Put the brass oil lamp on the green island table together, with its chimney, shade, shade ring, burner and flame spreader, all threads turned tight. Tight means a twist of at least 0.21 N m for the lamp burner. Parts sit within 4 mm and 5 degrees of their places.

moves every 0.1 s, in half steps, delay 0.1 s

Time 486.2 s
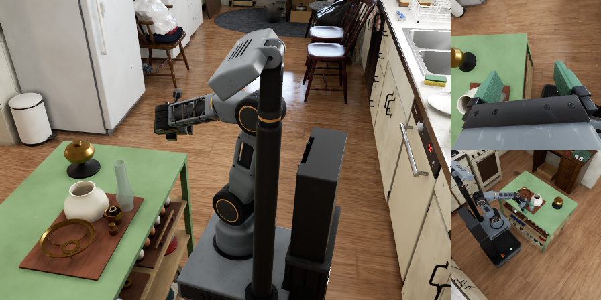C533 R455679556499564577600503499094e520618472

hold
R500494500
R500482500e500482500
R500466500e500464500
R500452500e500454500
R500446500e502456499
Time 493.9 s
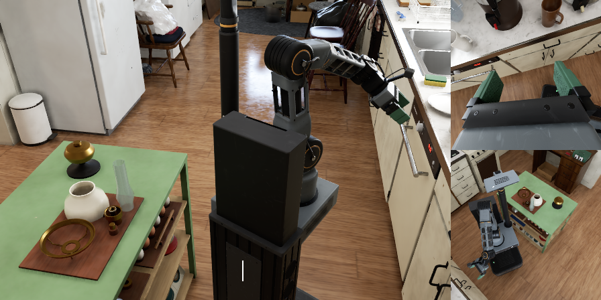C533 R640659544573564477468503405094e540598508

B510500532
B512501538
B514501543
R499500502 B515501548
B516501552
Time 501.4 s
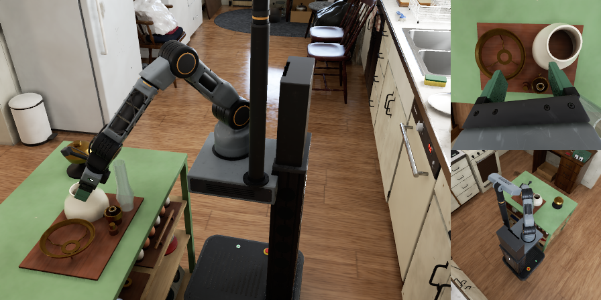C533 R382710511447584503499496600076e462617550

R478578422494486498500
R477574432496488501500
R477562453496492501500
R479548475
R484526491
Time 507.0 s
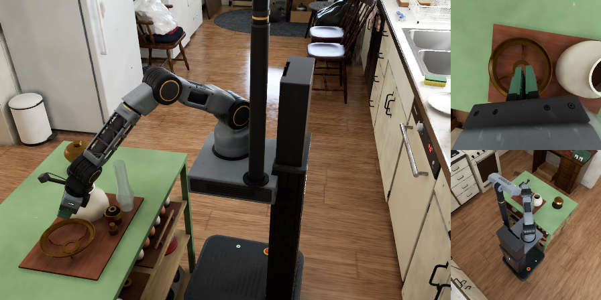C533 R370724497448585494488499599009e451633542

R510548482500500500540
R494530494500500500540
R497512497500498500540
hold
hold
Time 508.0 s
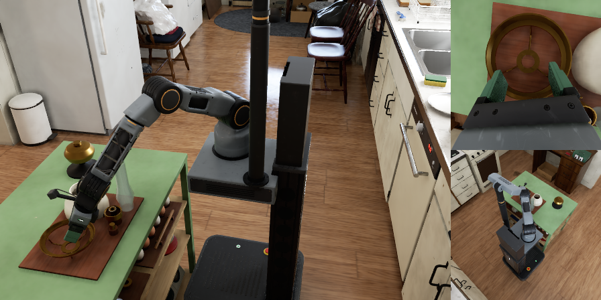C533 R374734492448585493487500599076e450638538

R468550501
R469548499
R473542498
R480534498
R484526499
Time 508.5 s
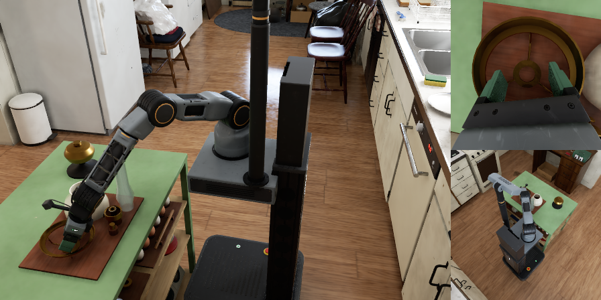C533 R367745492448585493487500599076e445649536

R485522500
R492514500
R498506499
R500506500500500500460
R500506500500500500460
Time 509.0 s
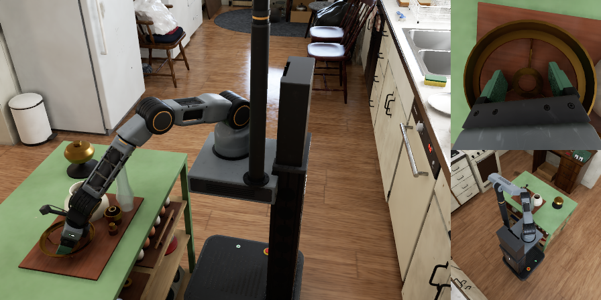C533 R364749492448585493487500599076e443655536

R499506502500500500460
hold
R499506502500500500460
R500506500500502500460
R500506500500502500490
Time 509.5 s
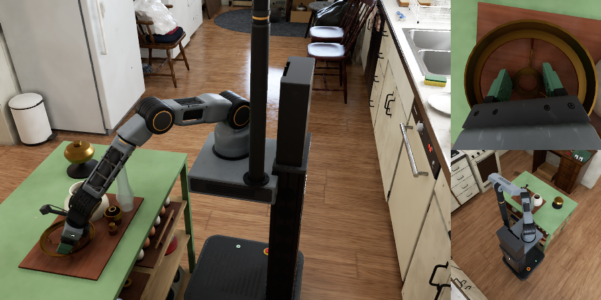C533 R364749492448585493487500599058e443654536

R500506500500500500490
R500506500500500500490
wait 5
R500500500
R500492500
R500480500
R500468500
R500466500
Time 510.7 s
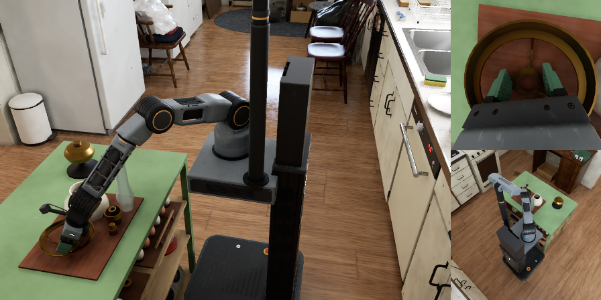C533 R364747492448585493487500599057e444653536

R500468500
R500480500
hold
hold
hold
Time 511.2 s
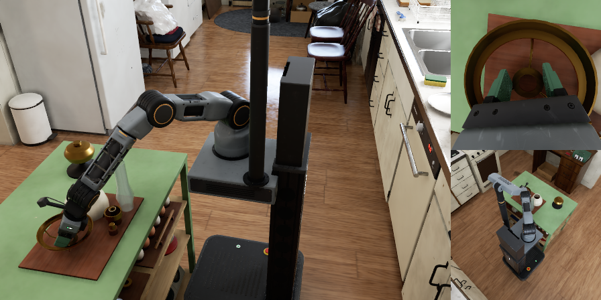C533 R364741492448585493487500599057e445649537

hold
R500472508
R496442520
R490424545500504500500
R488426567501508498500
R483428583501508498500
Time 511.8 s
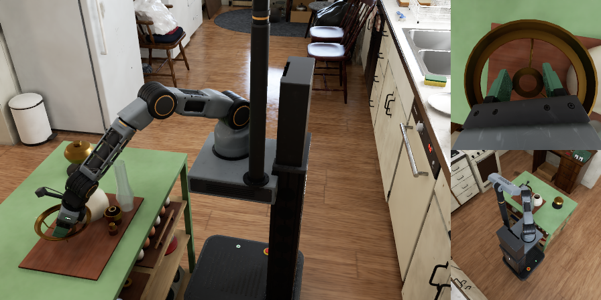C533 R363732496448585493488501599057e446641540

R483432591500508500500
R481444597500512500500
R481456603502514501500
R480470607502514501500
R479480611500514500500
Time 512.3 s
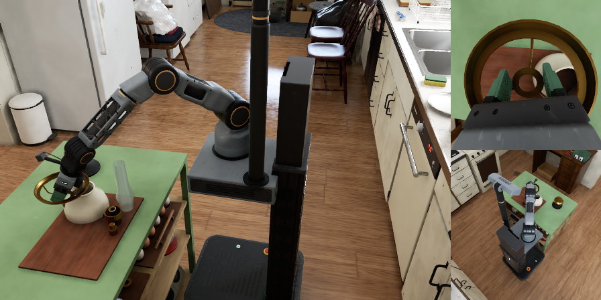C533 R359716520447585498497500600057e448627553

R478488612501514498500
R478492612500514500500
R479492611500516500500
R479490611500516500500
R478490612502514501500
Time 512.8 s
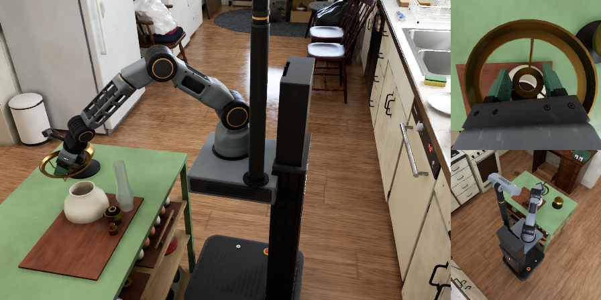C533 R353713550448585505510501599057e447623566

R478492612502514501500
R479492611500516500500
R479492611500516500500
R478490612500514500500
R479490611500514500500
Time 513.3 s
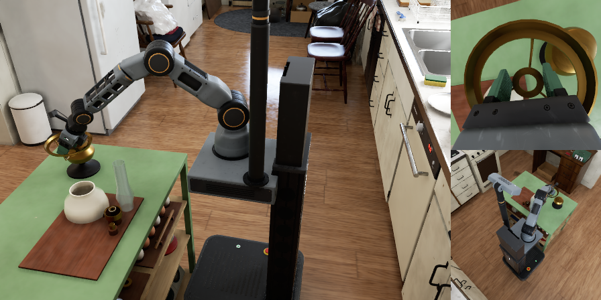C533 R347710579449585512524500597057e445624578

R480492607500514500500
R483494597502512501500
R488504574502508501500
R492512546502506501500
R496512520
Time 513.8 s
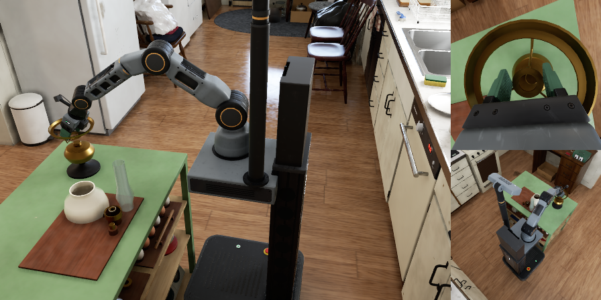C533 R342709605451585518534500594057e442627588

hold
R500498500
hold
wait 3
R505508491
R509518484
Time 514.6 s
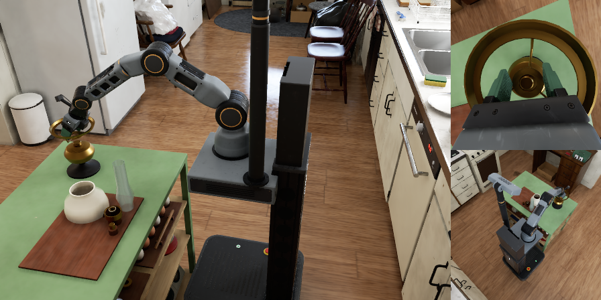C533 R342711607451585519535500594057e441629589

R508524488
R504526495
R502526501498500499500
R502524501
R502520501
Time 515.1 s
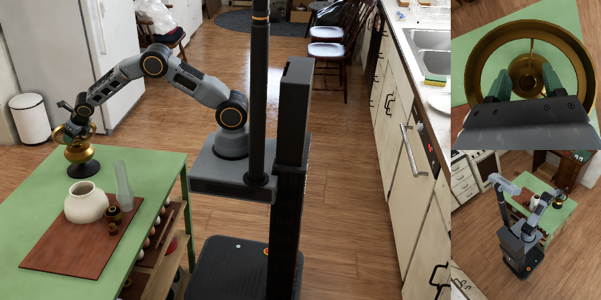C533 R343717605451585518535500594057e440630588

R500520500
R500512500
R500504500
hold
hold
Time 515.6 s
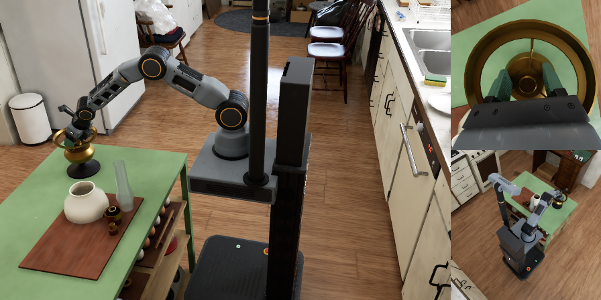C533 R343721605451585518535500594057e438632589

R500500500500500500515
hold
hold
hold
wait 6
R507472498
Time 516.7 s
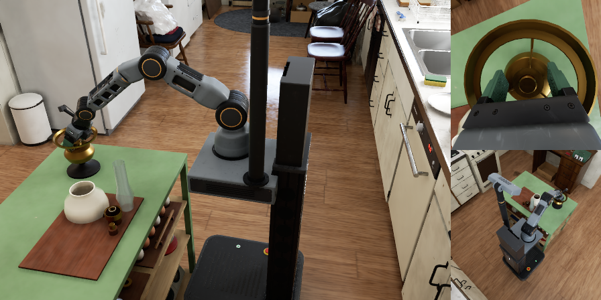C533 R343721605451585518535500594072e438632589

R514442494500502500510
R519424487495510503500
R518430482488520505500
R513444479482526505500
R510456476479530506500
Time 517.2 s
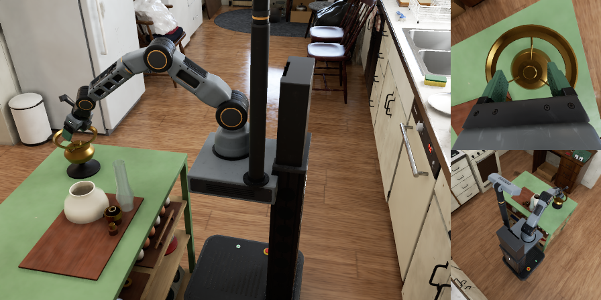C533 R347707603451585518542505591077e445624587

R508466475479532508500
R507472477479534508500
R506474479479534506500
R505474478477532506500
R503474476477532508500
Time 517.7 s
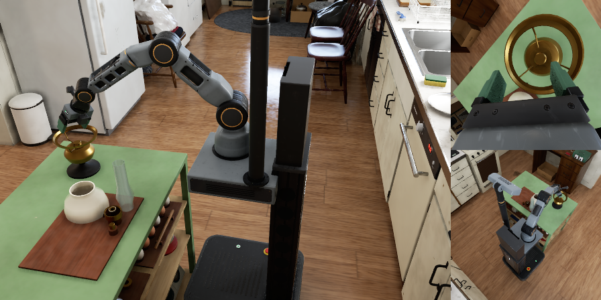C533 R349698597450585517565524572082e449618585

R505476476479532506500
R508478475479532506500
R508480475477532506500
R508482473477532506500
R509484471478532504500
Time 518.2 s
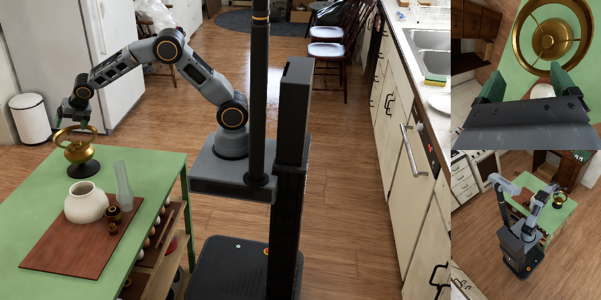C533 R350692590449585514580541544082e453615582

R511488470478532504500
R512488468477532501500
R512490468477532501500
R514492467477534501500
R517496465477534499500
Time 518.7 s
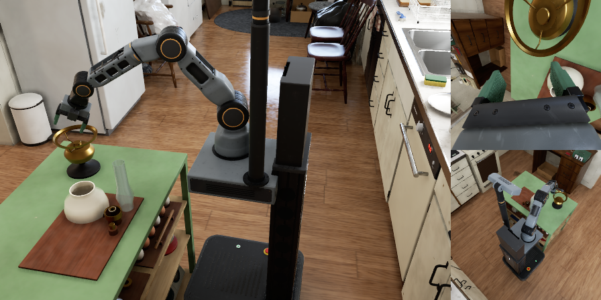C533 R353689582451586511587549509082e456613580

R517496464477532499500
R517498464479532500500
R518502462480532498500
R521504460478534497500
R521504460478534497500
